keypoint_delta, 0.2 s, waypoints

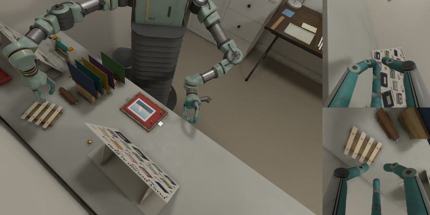R -434 779 556, 1 100 1, 94 0 -34, 39, tips 0 -28 147, 24 14 146, -23 14 146. L 274 874 530, -2 8 -100, 18 -98 -8, 9, tips 0 23 147, 7 -3 146, -7 -3 146. Base. Camera 968, 10 82 56, 99 -12 0

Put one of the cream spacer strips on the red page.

R498562499497500501505500498t500499500i500500500m500500500 L500500500499505499501496499t500500500i498500499m502500499 B500500500
